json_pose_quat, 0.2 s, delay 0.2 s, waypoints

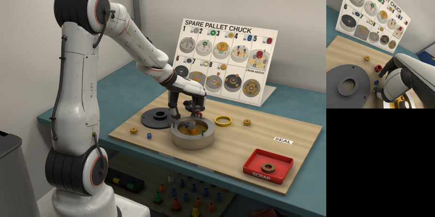R 628 34 41, 0 0 -100, 90 -44 0, 22, tips 21 36 176, 22 97 178, 9 62 105, -14 57 94, -30 55 84. Base. Camera -450 -595 776, 72 49 -49, 53 -85 -6
{"arm": {"position": [0.628, 0.034, 0.041], "rotation": [0.000, 0.849, 0.528, -0.002], "gripper": 0.022, "thumb": [0.021, 0.036, 0.176], "index": [0.022, 0.097, 0.178], "middle": [0.009, 0.062, 0.105], "ring": [-0.014, 0.057, 0.094], "little": [-0.030, 0.055, 0.084]}, "base": [0.000, 0.000, 0.000]}

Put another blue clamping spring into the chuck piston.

{"arm": {"position": [0.628, 0.034, 0.035], "rotation": [0.001, 0.849, 0.528, -0.001], "index": [0.021, 0.097, 0.178]}}
